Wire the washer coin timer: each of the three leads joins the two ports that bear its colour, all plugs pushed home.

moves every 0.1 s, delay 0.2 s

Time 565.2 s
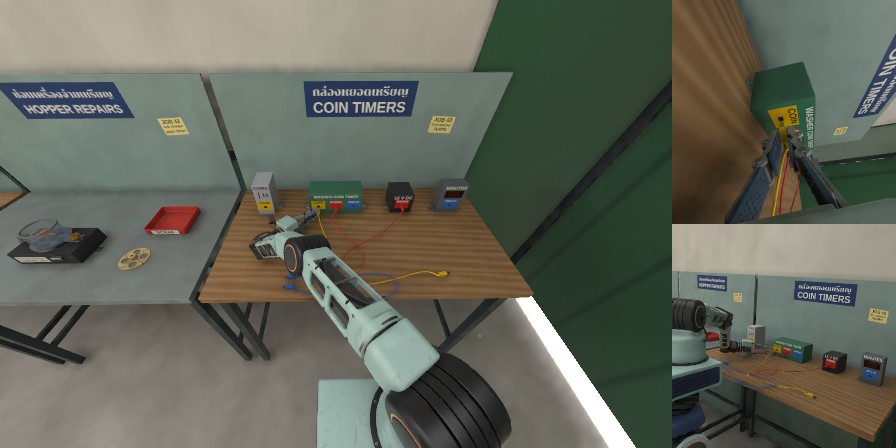C545 R475667435564508577500401510012e481608333

R499501507503500500500
R500501506504500500500
R500501505
hold
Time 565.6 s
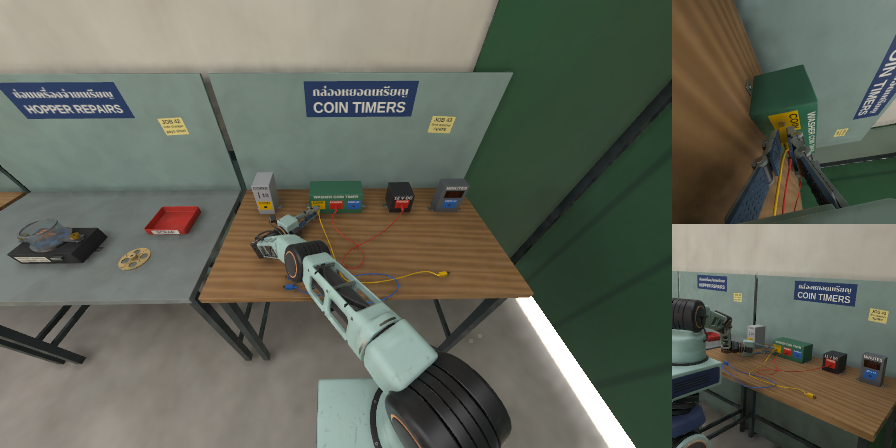C544 R475667438563506577500400508012e481614332

hold
hold
R500501506501499501500
R500501509
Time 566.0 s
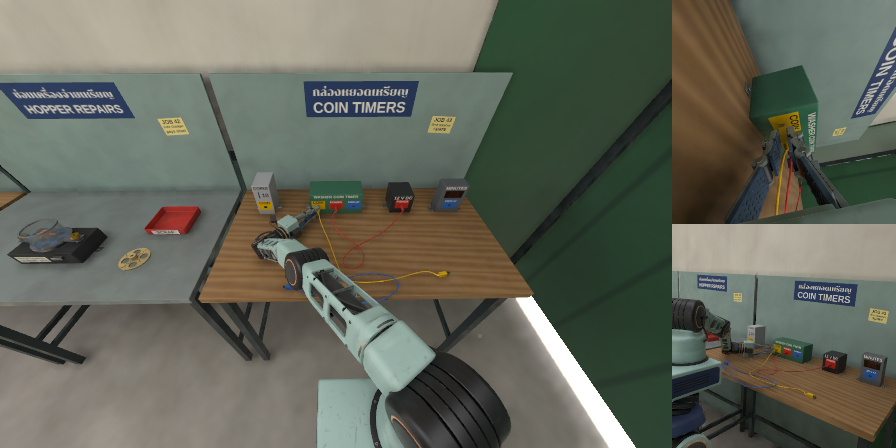C544 R475668439563504577500400505012e481617330

R500500511e499529488
R500500512e501530487
Re501516494
hold
